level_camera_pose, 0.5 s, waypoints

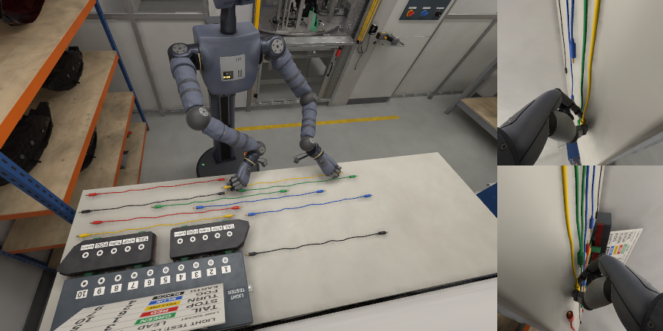R -35 897 556, -79 59 -17, 19 -3 -98, 3, tips 14 34 124, 15 61 126, 6 44 74, -10 40 66, -22 39 60. L 498 897 656, 80 59 13, -19 4 98, 3, tips 14 -35 124, 16 -61 126, 6 -44 74, -10 -40 66, -22 -39 60. Base. Camera 908, 5 79 61, 100 -6 0
R491724389421559483519497402003t500500500i500500500m500500500r500500500l500500500 L625724414580559513481504598003t500500500i500500500m500500500r500500500l500500500 B500500500

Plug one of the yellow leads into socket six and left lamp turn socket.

R491725389421559483519497402000t502511497i502486496m500500497r500500497l501500497 L625725414580559514481503598000t502487496i502514495m500500498r500500498l501500498
